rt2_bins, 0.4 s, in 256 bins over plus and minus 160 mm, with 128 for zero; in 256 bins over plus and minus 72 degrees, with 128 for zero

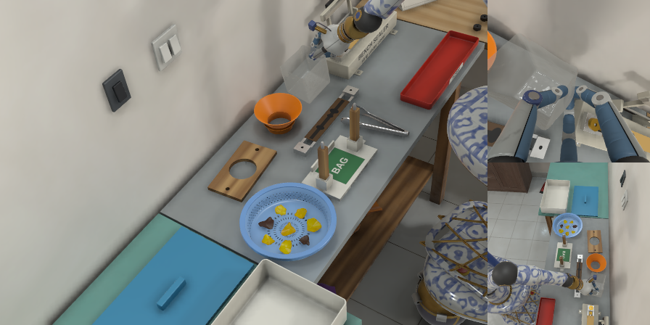R 631 215 128, 69 17 -70, 24 -97 0, 1, tips 0 -10 146, 6 4 146, -8 5 146. Base. Camera -562 1265 1330, 59 -37 -72, -62 -77 -12

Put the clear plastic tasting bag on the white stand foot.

0 92 120 179 128 128 129 255 128 128 128 129 128 128 128 128 128 128 128 128
